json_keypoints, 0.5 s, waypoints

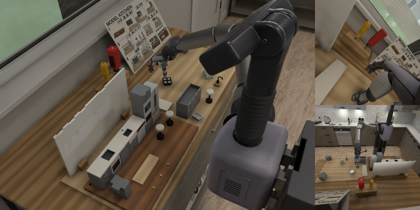R 547 -445 141, -1 3 -100, 98 -19 -1, 65, tips 13 0 104, 20 78 105, 5 78 105, -8 34 56. Base. Camera -7 504 993, 37 -62 -69, -88 -48 -4
{"arm": {"points": [547.3, -448.0, 260.7, 504.9, -436.7, 141.2, 588.5, -452.7, 140.3], "thumb": [12.7, 0.3, 104.3], "index": [19.7, 77.9, 105.1], "middle": [5.2, 78.2, 105.4], "ring": [-8.4, 33.8, 55.6]}, "base": [0.0, 0.0, 0.000]}

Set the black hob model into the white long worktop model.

{"arm": {"points": [538.6, -524.1, 205.7, 509.4, -492.1, 86.0, 567.3, -554.5, 85.5], "thumb": [12.9, -0.2, 104.1], "index": [20.4, 77.8, 105.3], "middle": [5.2, 78.0, 105.4], "ring": [-8.3, 33.8, 55.8]}, "base": [-0.1, -0.1, 0.000]}
